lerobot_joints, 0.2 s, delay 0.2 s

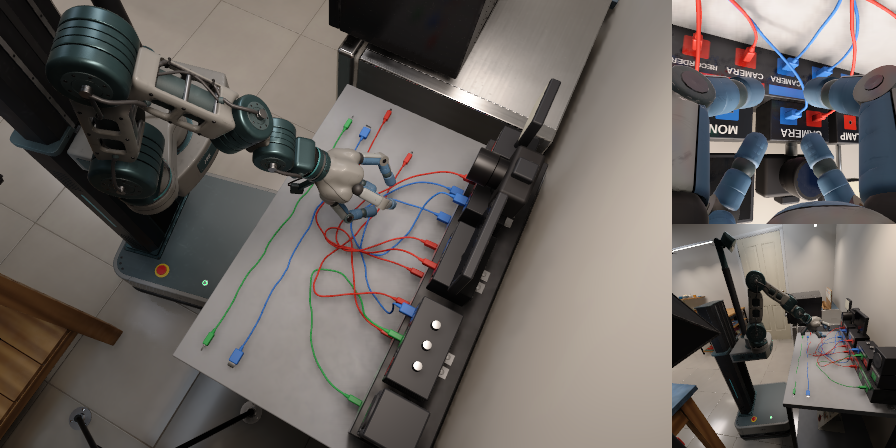R joints 66 -80 4 136 0 -8 -45, 569 -37 155, 71 18 -68, 28 81 51, 49, tips 0 -34 157, 34 0 157, 0 34 157, -34 0 158. Torso joints 563. Base. Camera 588 -470 1035, -9 37 -93, 96 27 2
{"j1.pos": 65.7, "j2.pos": -80.2, "j3.pos": 4.3, "j4.pos": 136.4, "j5.pos": 0.0, "j6.pos": -7.6, "j7.pos": -45.5, "grip.pos": 31, "thumb_x.pos": 0.0, "thumb_y.pos": -33.8, "thumb_z.pos": 157.4, "index_x.pos": 34.0, "index_y.pos": 0.0, "index_z.pos": 157.3, "middle_x.pos": 0.0, "middle_y.pos": 34.1, "middle_z.pos": 157.3, "ring_x.pos": -33.9, "ring_y.pos": 0.0, "ring_z.pos": 157.7, "t1.pos": 562.7, "forward.pos": 0.0, "left.pos": 0.0, "turn_left.pos": 0.0}

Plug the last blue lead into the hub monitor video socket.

{"j1.pos": 66.3, "j2.pos": -77.1, "j3.pos": 6.1, "j4.pos": 132.0, "j5.pos": -14.5, "j6.pos": 1.0, "j7.pos": -60.9, "grip.pos": 31, "thumb_x.pos": 0.0, "thumb_y.pos": -34.5, "thumb_z.pos": 157.3, "index_x.pos": 34.0, "index_y.pos": 0.0, "index_z.pos": 157.1, "middle_x.pos": 0.0, "middle_y.pos": 34.0, "middle_z.pos": 157.6, "ring_x.pos": -34.0, "ring_y.pos": 0.0, "ring_z.pos": 157.7, "t1.pos": 562.7, "forward.pos": 0.1, "left.pos": 0.0, "turn_left.pos": 0.0}
